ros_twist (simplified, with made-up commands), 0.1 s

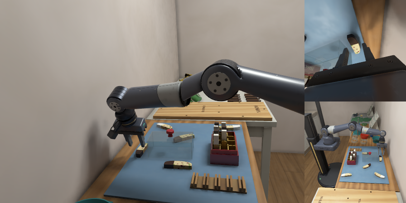R 751 -147 62, 1 -41 -91, 100 4 0, 42. Base. Camera 360 604 463, 37 -89 -27, -93 -36 -8

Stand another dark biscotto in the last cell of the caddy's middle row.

twist: {linear: {x: -0.010, y: 0.004, z: -0.069}, angular: {x: 0.00, y: 0.00, z: 0.00}}
gripper: {position: 0.042}
cmd_vel: {linear: {x: 0.000, y: 0.000}, angular: {z: 0.00}}
